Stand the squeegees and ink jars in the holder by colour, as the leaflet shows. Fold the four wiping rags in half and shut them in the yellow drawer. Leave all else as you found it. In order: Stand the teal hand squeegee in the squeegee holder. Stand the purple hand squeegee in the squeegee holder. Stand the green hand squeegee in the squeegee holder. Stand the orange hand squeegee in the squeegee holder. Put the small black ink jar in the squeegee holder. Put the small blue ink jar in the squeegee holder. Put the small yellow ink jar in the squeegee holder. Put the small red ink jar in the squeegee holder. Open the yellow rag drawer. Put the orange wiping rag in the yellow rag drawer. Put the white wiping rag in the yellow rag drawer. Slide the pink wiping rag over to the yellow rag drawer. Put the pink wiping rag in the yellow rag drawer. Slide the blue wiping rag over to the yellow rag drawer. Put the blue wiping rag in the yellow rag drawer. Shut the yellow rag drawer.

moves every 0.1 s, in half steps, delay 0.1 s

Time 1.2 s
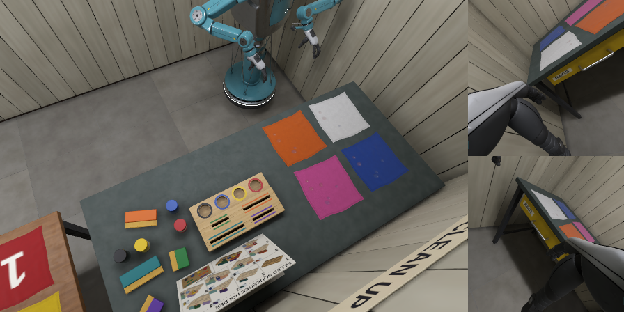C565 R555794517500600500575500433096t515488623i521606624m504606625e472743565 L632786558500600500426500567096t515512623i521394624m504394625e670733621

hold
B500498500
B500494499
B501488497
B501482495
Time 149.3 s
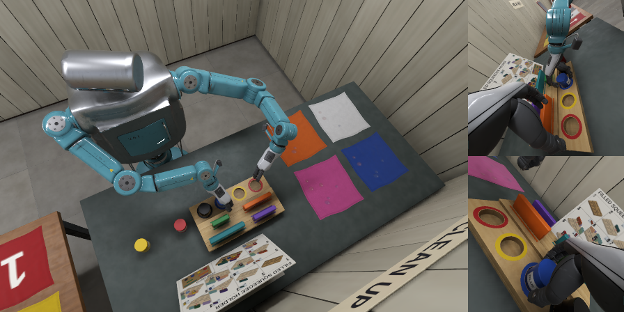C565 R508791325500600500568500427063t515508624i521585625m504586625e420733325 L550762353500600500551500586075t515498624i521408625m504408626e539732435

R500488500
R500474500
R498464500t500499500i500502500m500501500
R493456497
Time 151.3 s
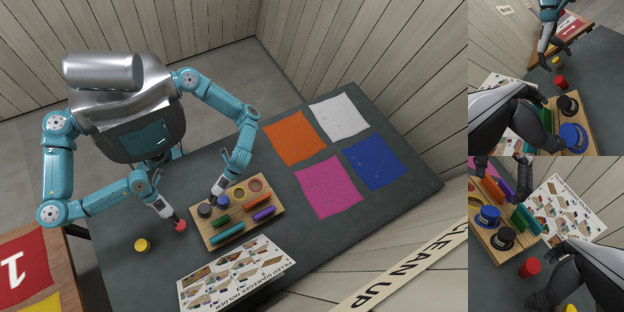C565 R451770305500600500566500425083t515498624i522595625m504596625e369727294 L502763324500600500558500581073t515497624i521409625m504409626e532743407

R416490471t500498500i500503500m500502500e405484503 L419502452500504500500
R414490470t500498500m500502500e405480512 L419502452498504500500
R414492470500502502500t500498500i499502500m500503500 L419502450498504500500i500501500
R414492470t500498500 L419504450500504500500m500501500
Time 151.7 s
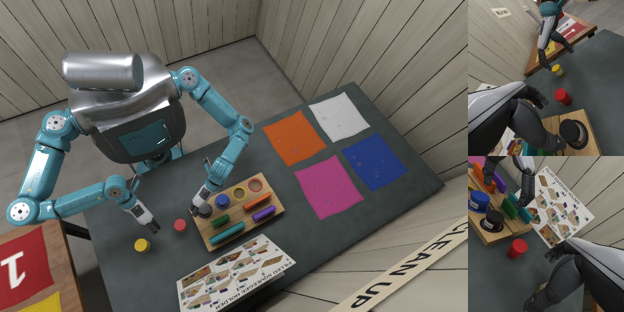C565 R432769298500600500566500425088t515495624i522599625m504598625e348723295 L485764313500600500561500580072t515497624i521410625m504409626e525745393

R416490469500502500500t501498500i500502500m500503500 L421502450500504500500
R416490471t501498500i500502500 L419502452500504500500
R416490471t500498500i500502500m500502500 L419502452498504500500
R414492470t500498500i500502500m500502500 L419504450498504500500t500499500
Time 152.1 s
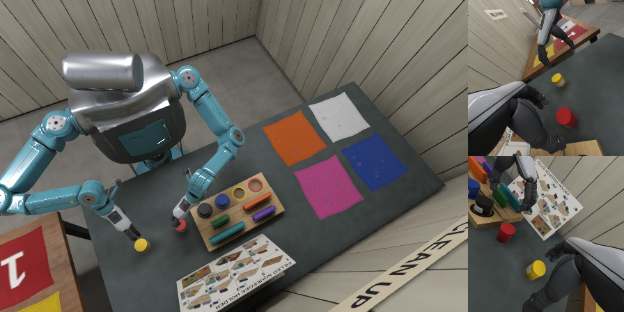C565 R414766292500600500565500424094t515493624i521601625m504601625e327719302 L467765303500600501563499578071t515497624i521411625m504410626e515745380

R414492470500502500500t500498500m500502500 L419504450498504500500
R416490469t500498500i500502500m500503500 L419502450500504500500
R416490469500502500500 L419502450500504500500i500501500
R416492469t500498500i500502500m500502500 L419502450498504500500i500500501m500501500e440470453
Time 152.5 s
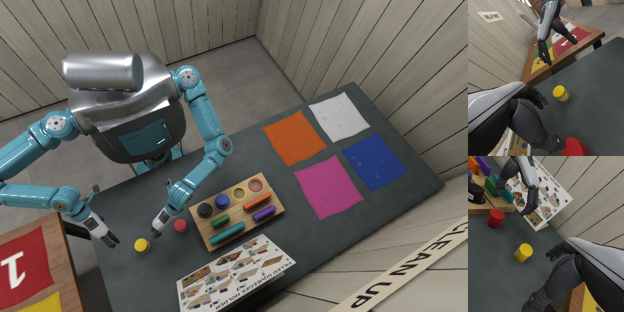C565 R396764285500600499564499423096t515490624i521603625m504604625e309712314 L450765292500600501565499576071t515496624i521411625m504410626e502743368

R416490469500502500500m500502500 L419506452498504500500e450454457
R416490471t500498500i500503499 L428510457498504500500e457450462
R421490472 L439518463e458458468
R431492475 L453530471500502500500i500500499e464472480
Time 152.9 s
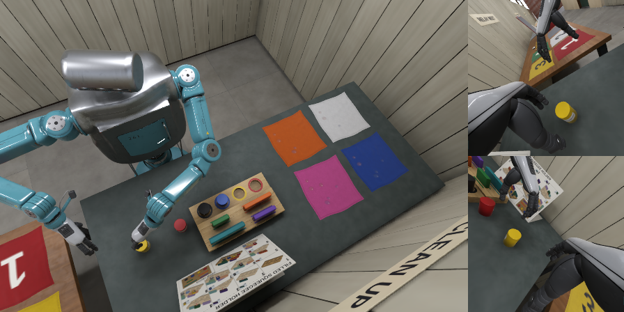C565 R378763279500600500563500423096t515489623i521606624m504606625e298705329 L434767282500600500568499574070t515496624i521411626m504411626e490734358

R446494478500502500500 L466538479e469486487
R466496487 L475546486e477496494
R481498493 L480548487e477500498
L484546490e479498497
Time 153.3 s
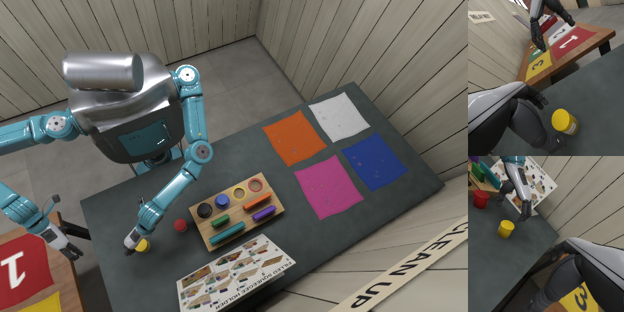C565 R368761276500600500563500422096t515488623i521606624m504606625e294702337 L426776278501600501568499573070t515496624i521411625m504411626e483730355

R498500498 L487540492e481498497
L491528493e486496498
L493516497e491498497
Le498498500
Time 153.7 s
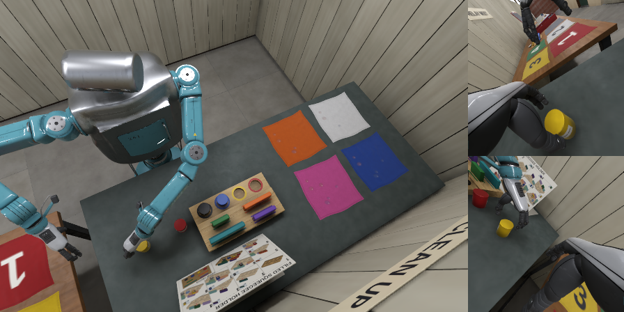C565 R367761275500600500563500422096t515488623i521606624m504606625e294702337 L424783277500600501568499573070t515496624i521411625m504411626e478729354

L500502500
hold
hold
L500502500
L500506500e502496500
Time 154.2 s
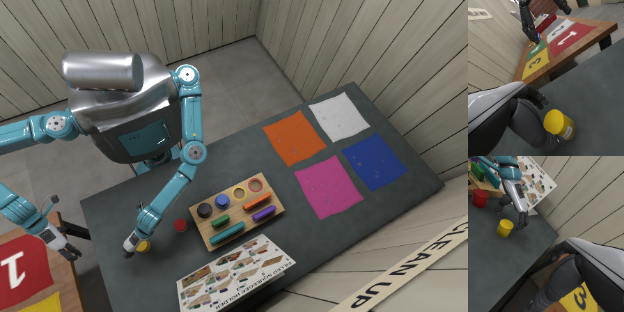C565 R367761275500600500563500422096t515488623i521606624m504606625e294702337 L424784276500600500568499573070t515496624i521411625m504411626e478729354

L500514500e500496498
L502520498e496502503
L500526498e491510506
L500530500498500502500e492512501
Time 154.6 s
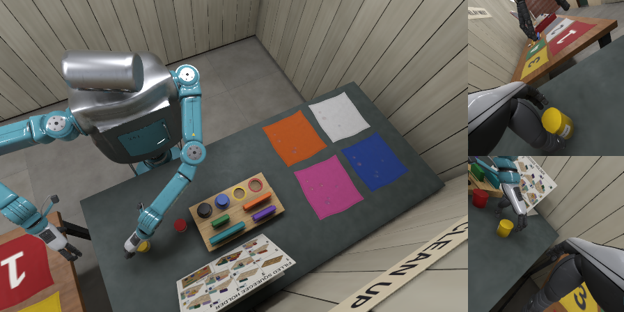C565 R367761275500600500563500422096t515488623i521606624m504606625e294702337 L424787276500600500568499573070t515496624i521411625m504411626e478729354

L500528500e494514503
L500524500
L498518500
L500510500
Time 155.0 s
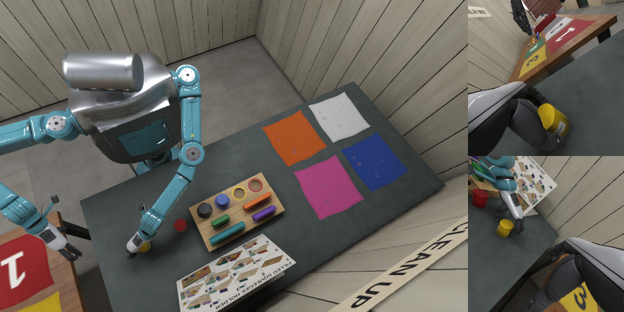C565 R367761275500600500563500422096t515488623i521606624m504606625e294702337 L424792276499600500568501573070t515496624i521411625m504411626e476732354

hold
hold
hold
Lt500495500i500506500m500505500
hold
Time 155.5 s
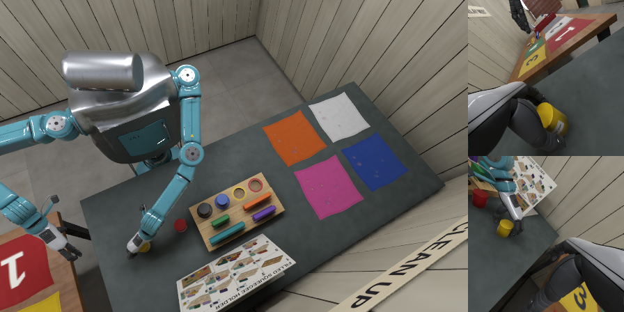C565 R367761275500600500563500422096t515488623i521606624m504606625e294702337 L424793276499600500568501573070t515496624i521411625m504411626e475732355

Li500506500m500505500
Lt500496500i500506500m500505500
Lt500496500i500505500m500505500
Lt500496500i500505500m500505500
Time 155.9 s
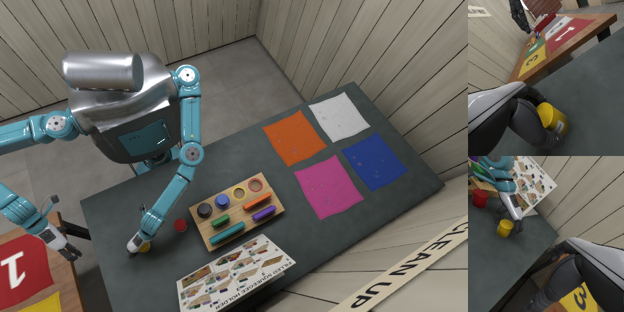C565 R367761275500600500563500422096t515488623i521606624m504606625e294702337 L424793276499600500568501573057t516490624i521419625m504417626e475732355

Lt500496500i500505500m500505500
Lt500496500i500505500m500506500
Lt500496500i500505500m500506500
Lt500496500i500499500m500506500
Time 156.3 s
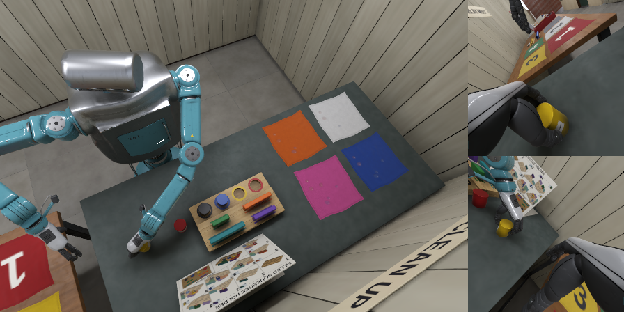C565 R367761275500600500563500422096t515488623i521606624m504606625e294702337 L424793276499600500568501573047t516486624i521424625m504424626e475732355

Lt500499500i500500501m500501499
Lt500493499i500504500m500502499
Lt500487498i500508499m500504498
Lt500484498i500510498m500506499
Lm501506498
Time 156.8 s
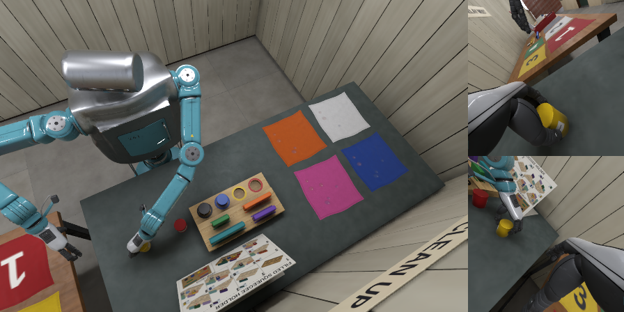C565 R367761275500600500563500422096t515488623i521606624m504606625e294702337 L424793276499600500568501573044t516484624i521425626m504425625e475732355

Lt501484497i499511498m501508498
hold
hold
L500496500
L500490500
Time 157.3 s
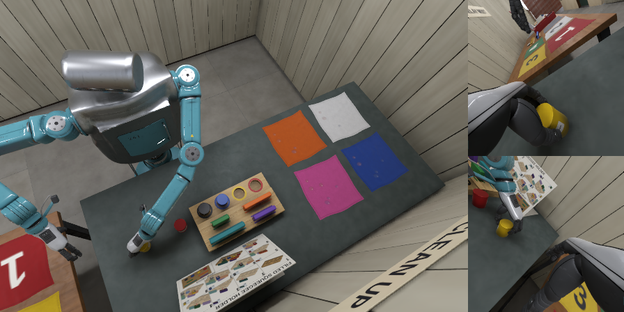C565 R367761275500600500563500422096t515488623i521606624m504606625e294702337 L424793276499600500568501573043t515484624i521426625m504425625e475732355

L500476500
L500462500
L500442500
L502428500
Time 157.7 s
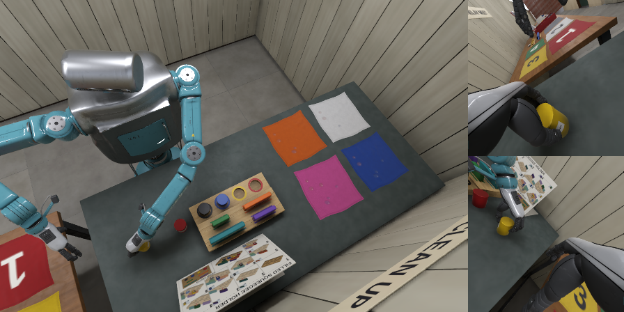C565 R367761275500600500563500422096t515488623i521606624m504606625e294702337 L424789276499600500568501573043t515484624i521426625m504425625e477730354

L509426505500496500500
L518430511502494500500e540462497
L538448520502486500500e560468506
L554466530500480500500e576480518
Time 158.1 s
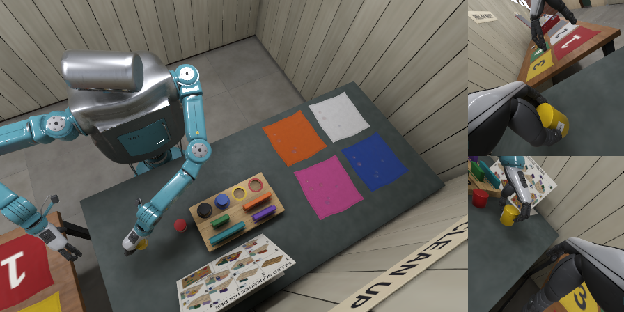C565 R367761275500600500563500422096t515488623i521606624m504606625e294702337 L426774277500600500566501575043t515484624i521426625m504425625e484723353

L567484540500474500500e586490529
L576494544502472500500e587494534
L580500546502470500500
L580500546502470500500
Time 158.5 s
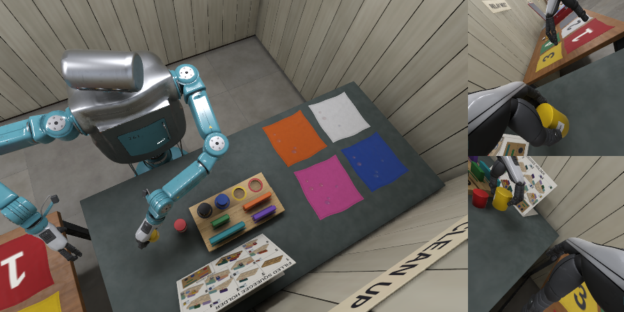C565 R367761275500600500563500422096t515488623i521606624m504606625e294702337 L439769285500600499552501585043t515484624i521426625m504425625e502720359

L580498546500468500500
L581500548500468500500
L580500546502470500500
L580500546502470500500e555496554
